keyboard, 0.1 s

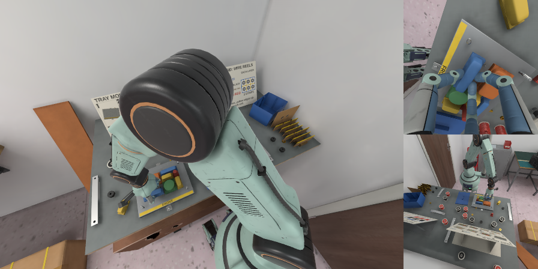R -224 636 169, -1 100 -1, -40 0 92, 18, tips 0 -22 146, 11 10 144, -11 10 143. Base. Head -25 52. Camera 1521, 0 79 62, 100 0 0

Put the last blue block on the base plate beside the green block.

> f2 w1 x15
